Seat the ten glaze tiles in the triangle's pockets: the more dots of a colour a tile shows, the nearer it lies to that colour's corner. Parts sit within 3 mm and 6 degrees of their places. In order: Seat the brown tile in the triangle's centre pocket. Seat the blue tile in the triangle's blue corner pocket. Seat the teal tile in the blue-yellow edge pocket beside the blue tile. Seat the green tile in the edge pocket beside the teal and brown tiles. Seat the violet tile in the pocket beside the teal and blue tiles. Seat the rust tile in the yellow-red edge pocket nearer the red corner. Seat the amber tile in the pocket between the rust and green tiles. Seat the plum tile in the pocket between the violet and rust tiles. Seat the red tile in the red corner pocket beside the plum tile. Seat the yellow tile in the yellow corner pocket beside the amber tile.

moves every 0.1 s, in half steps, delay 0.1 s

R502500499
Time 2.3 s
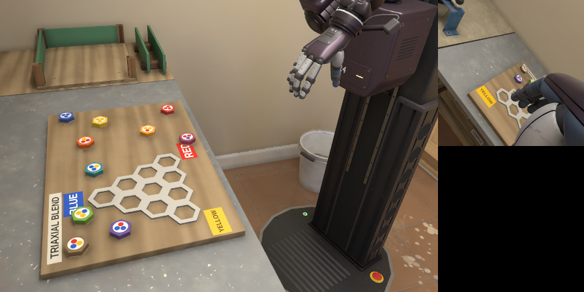C534 R553591429500600500417500444080t513490603i518589604m503590605r489590602l476588586e540520496

hold
Ri501500500r500491501l500498501
Rm501500500r500464495l502480506
Ri502500500m502500500r502446473l505455497
Rr502456456l506448473
Rl504466460
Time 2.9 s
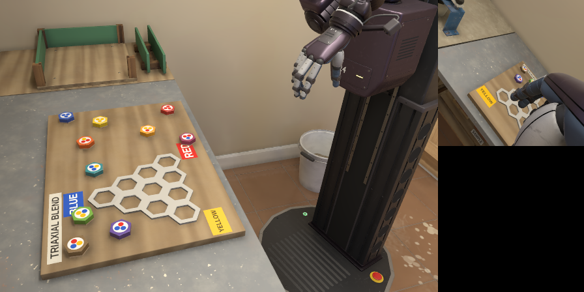C534 R553591429500600500417500444080t513490603i519589604m504590605r489554597l478566591e540520496

hold
Rl500500488
Rr500500498l501500497
Rr500500498l501500498 B503501500
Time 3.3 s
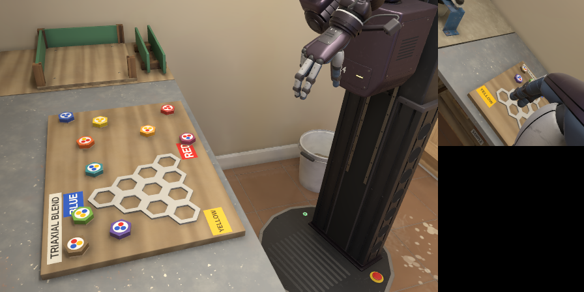C534 R553591429500600500417500444080t513489603i520589604m505590605r491533559l482532553e540520496

B513505500
Rr500500498l500500499 B526511500
Rl500500499 B538516500
B548520500
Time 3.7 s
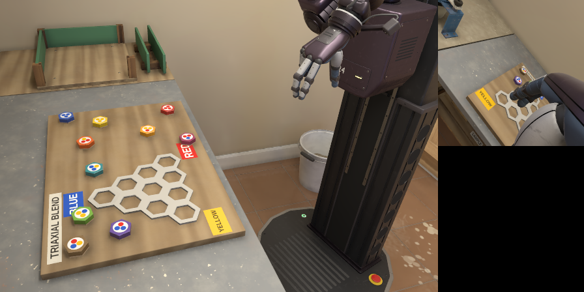C534 R551590426500600499417499444080t513489603i520589604m505590605r491533557l483532551e537520492

Rl500501499 B555522500
Rr500501499 B560524500
B560524500
B560524500
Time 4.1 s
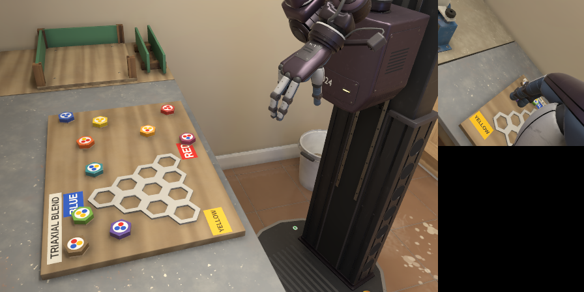C534 R537591406500600500417500444080t513489603i520589604m505590605r491533556l482533550e524520473

B554522500
B546519501
B536515501
B523510500
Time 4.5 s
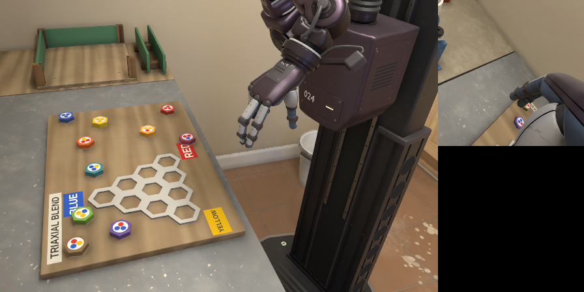C534 R523591385500600500417500444080t513489603i520589604m505590605r491534556l482533550e511520452

B511505499
hold
hold
hold
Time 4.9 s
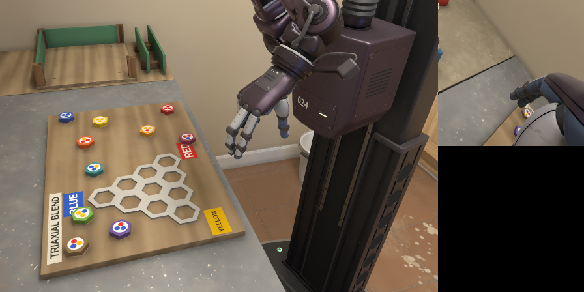C534 R520591379500600500417500444080t513489603i520589604m505590605r491534556l482533550e507520447

hold
hold
hold
hold
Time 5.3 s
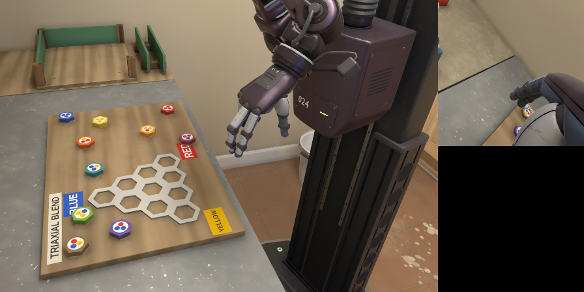C534 R519591380500600500417500444080t513489603i520589604m505590605r491534556l482533550e507520447

R483508499t500504501i500495501m500495500
R460520499500498500500t500512501i500485501m500488500
R432534496500496500500t500511501m500488500
R413544495500496500500t500513500i500490500m500488500
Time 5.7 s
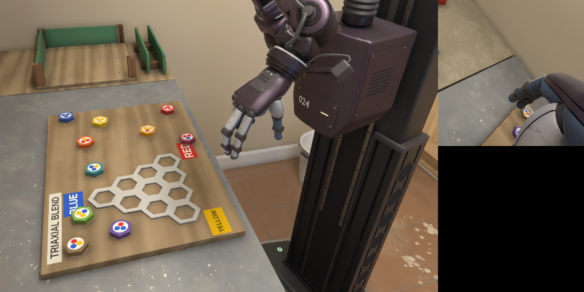C534 R516593380500600500417500444077t513494604i520582606m505585605r491534556l482533550e504521447

R401552494501496502500t500506500i500499500m500497500
R397554495500494500500t501520499i500491500m500490499r500500498l500500499
R399554495500494500500t500506500i500497500m500497500r500500499l500500501e419574521
R397556495t501517498i500491499m500491499r500500498l500500499e417588521
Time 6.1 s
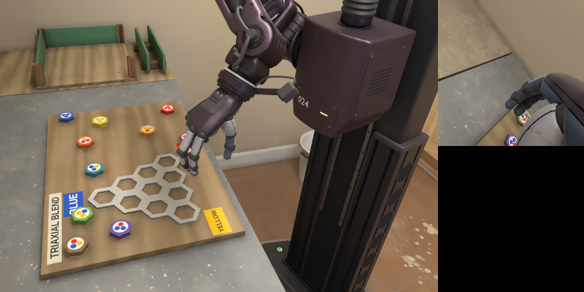C534 R497603379500600500419500441053t513508605i520573606m505574605r491534555l482533549e492530450

R399558495499496502500t499492500i500503500m500502500r500500501l500500501
R401560494499496502500
R403560494499494502500
R403562496500496500500
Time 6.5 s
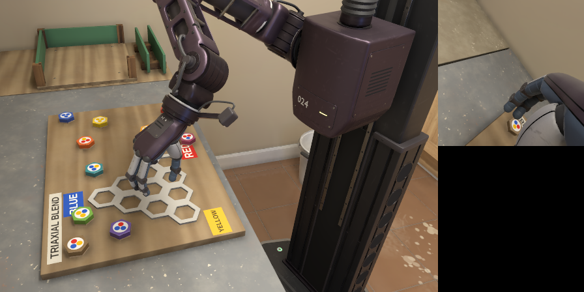C534 R476615378500600500421500439046t513511604i520570606m505571605r492534555l482533550e478545454

R403564496500496500500e476554503
R407566495498496501500
R411568494499494502500
R413572493499494502500e479582498
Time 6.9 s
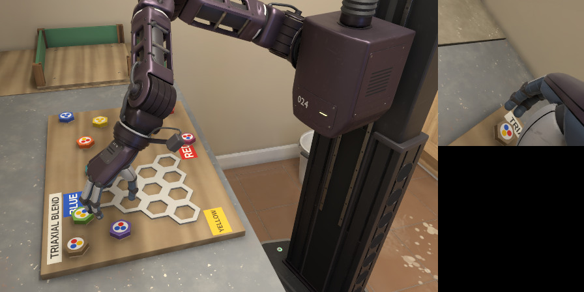C534 R456628377501600500423501436053t512507604i520572606m505572605r492534556l482533550e473557455

R426570494
R441566496498496501500
R461550494
R478536496
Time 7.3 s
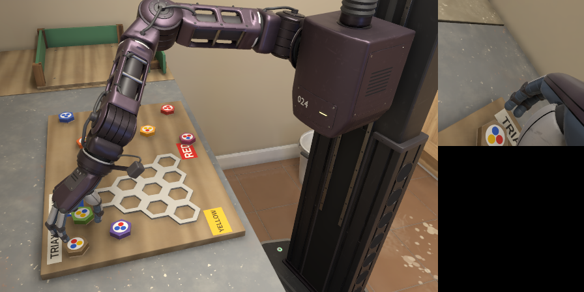C534 R440643377500600500425501433053t512507604i520572606m505572605r492534556l482533550e470572453

R493518496501498502500
R499506498
hold
hold
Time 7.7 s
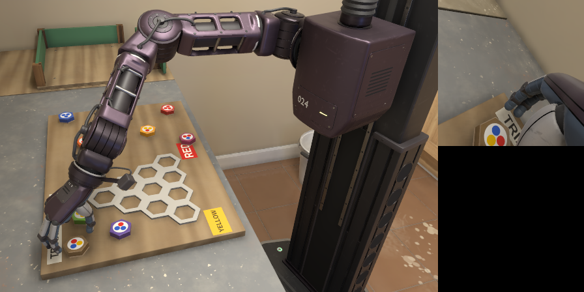C534 R436648376500600501427500432053t512507604i520572606m505572605r492534556l482533550e470577452

hold
hold
R506496498
hold
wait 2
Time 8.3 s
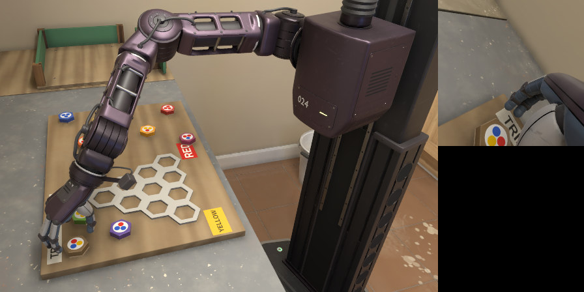C534 R437647376500600501426500432053t512507604i520572606m505572605r492534556l482533550e470576452

R500512500t500506500i500496500m500495500
R500524500500502500500
R500526500i500496500
R502518499t500504500i500495500m500495500
R502508499t500504500i500495500m500495500
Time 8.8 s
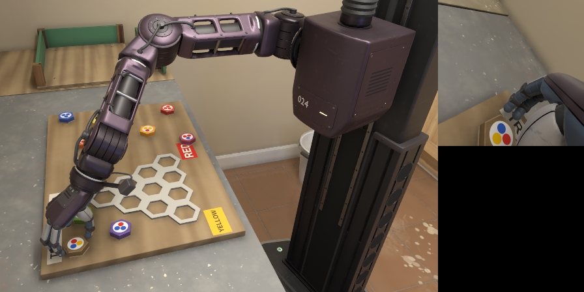C534 R436651376500600501426500433044t512512604i520568606m505568605r492534556l482533550e470579451

Ri500495500
Rt501500500i500494500m500496500
Rt501502500i500498500m500499500
Rt501509499i500497499m500497499r500500499l501500499
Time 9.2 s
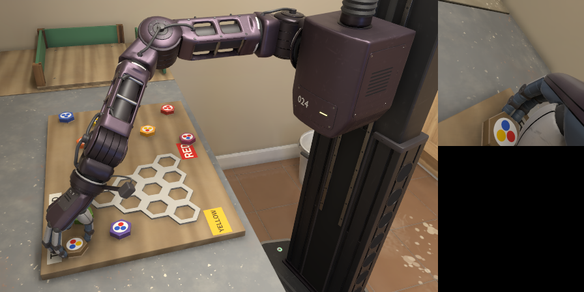C534 R436652376500600500426500433038t512513605i520563606m505564605r492534556l482533550e470580451

Rt501516498i499495499m500496499r500500497l501500498
Rt501517497i499494499m500494499
Rt501516497i499491499m500492499l501500498
R502496499i499490498m500492498r500500498l500500498
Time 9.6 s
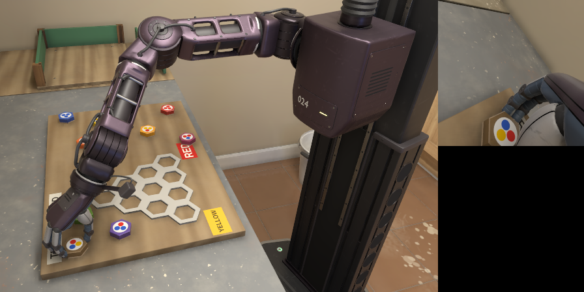C534 R436652376500600500426500433036t513515605i520563606m505563605r492534553l482533549e470580451

R502492501r500500498
R505476503498498501500r500500498l500500498
R509460510
R526454534500496500500i500492499r500500498l500501498e490456544
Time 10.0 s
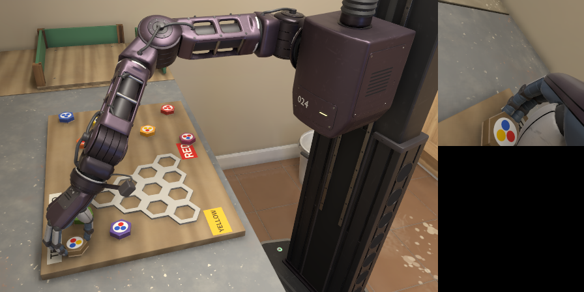C534 R437651376500600500426500433035t513515605i520562605m505563605r492533551l482533546e470579452

R544460562e487448566
R559474585500496500500e486456585
R565488592500494500500t500516497r500501498l500501498
R566498596501494498500
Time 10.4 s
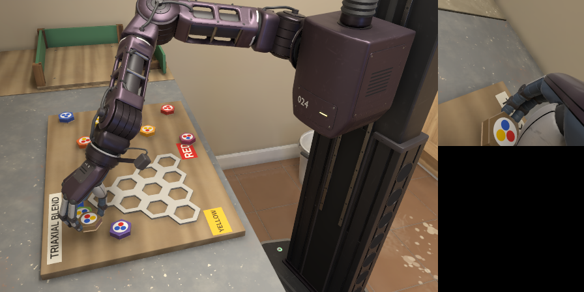C534 R444643387499600500428499431035t513515605i520563606m506563605r492533549l482534545e467570464

R566500594501494498500e495512603
R566500594e500522606
R566504594502496499500t502516497i499492498r500501499e506518598
R559512583502494499500e511516584
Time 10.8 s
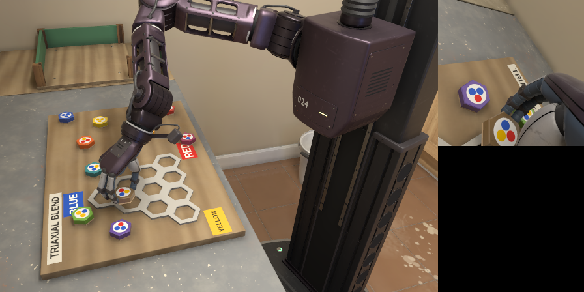C534 R456643406500600500430500428035t512515605i520562606m506563605r492534548l482535543e466571485

R550522569502494499500e512520565
R533530543e507522540
R516532520500496500500e503528520
R508522506
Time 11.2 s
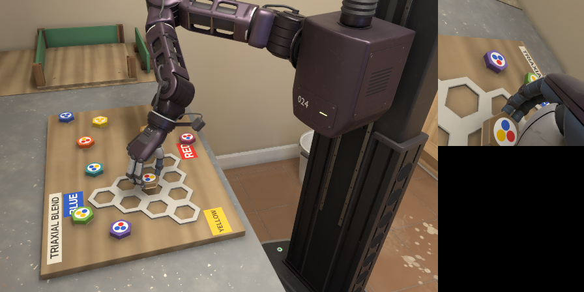C534 R466646420499600500433499426035t512515605i520562605m506563605r492535547l482535543e468575498

hold
R502500499501500498500
hold
hold
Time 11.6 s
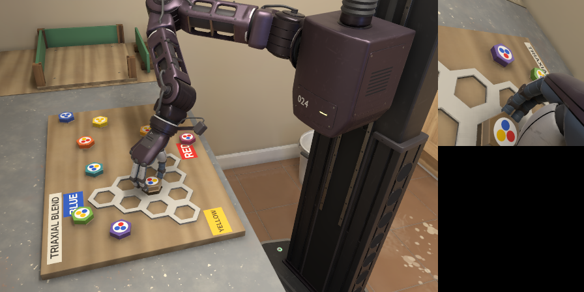C534 R467649421500600500434500425035t512515605i520562605m506563605r492535547l482535543e468577499

hold
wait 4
R502502499
R502506499501502502500
R502510499
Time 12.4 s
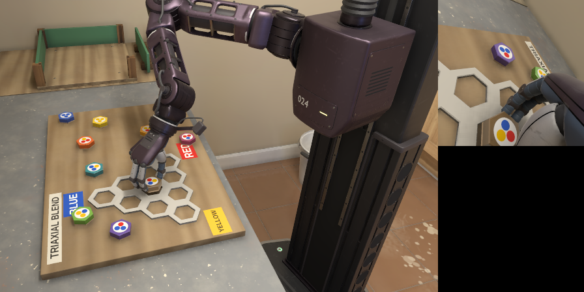C534 R466650421501600500434500425035t512515605i520562605m506563605r492535547l482535543e468577499

R502512499
R502512499
R502508499
hold
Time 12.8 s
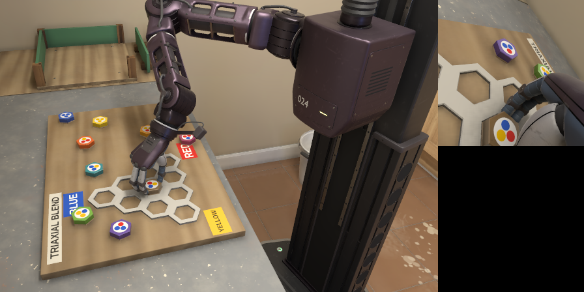C534 R466652421500600500433500426035t512515605i520562605m506563605r492535547l482535543e468579498

hold
Rt502515497i499493499r500501500
Rt501507499i499497499m500497499
Rt500499500i500501500m500501500r500499500
R502498499t500497500i500503500m500503500r500499500
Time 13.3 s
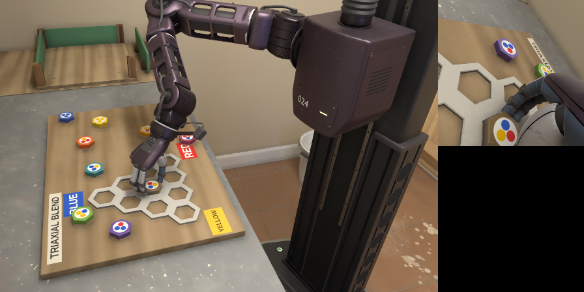C534 R466652421500600500433500426036t513515605i520563605m506563605r492536547l482535543e468579498

Rt500496500i500504500m500504500
R502494499t500492500i500509500m500509500r500500502l500500501
R499480502498502501500t500494500i500507500m500507500r500499505l501498504
R492464508498504501500r500499504l500499503
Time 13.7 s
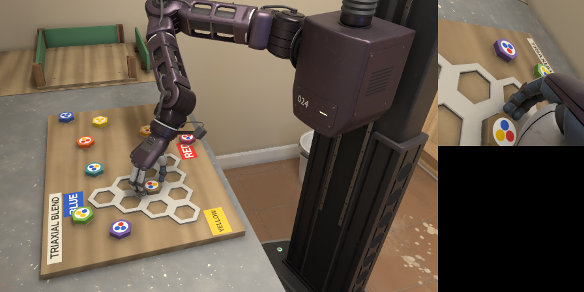C534 R466652421500600500433500426049t513508605i520570605m506570605r492535548l482535543e468579498

R471456529500508500500t500499500
R449460554500510500500r500500502l501499502e527490567
R431476571500512500500l501499503e535504580
R424490577500512500500e536506577
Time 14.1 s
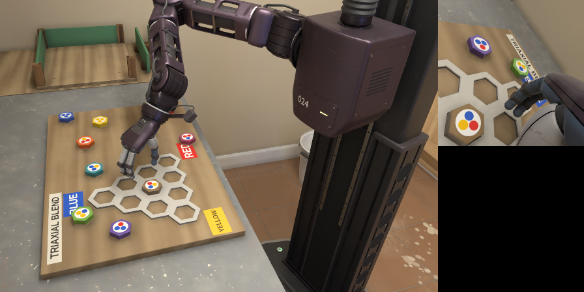C534 R459644428500600500429500430053t512506605i520572605m506572605r492534552l482533547e471576506

R420498578500512500500r500500502e534508563
R420498578500510500500l500500501e536514561
R421500580502510499500l500500501
R421500582502512501500r500500502l500500501
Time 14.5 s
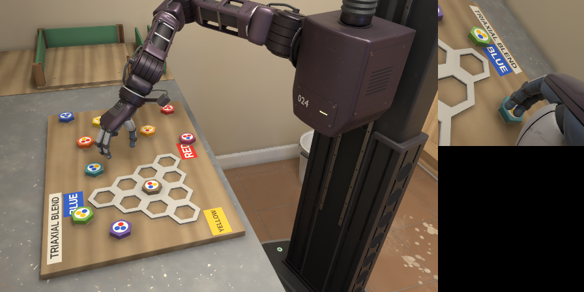C534 R443644445501600499424500435053t512506605i520572605m506572605r492534554l482533549e478578520

R420498578501512502500
R420498578501512502500
R421498580501512502500
R421500580501512502500
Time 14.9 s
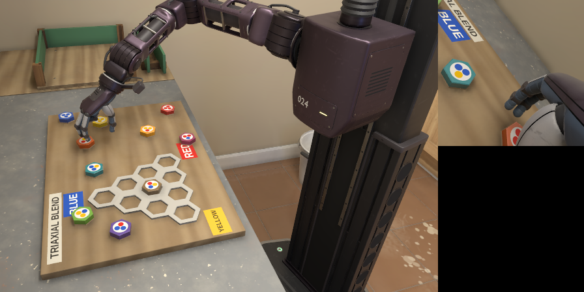C534 R426643461500600500419500442053t512506605i520572605m506572605r492534556l482533550e483580526

R421500580500512500500
R422498578500510500500
R422498578502510501500e486496479
R424500577502512501500
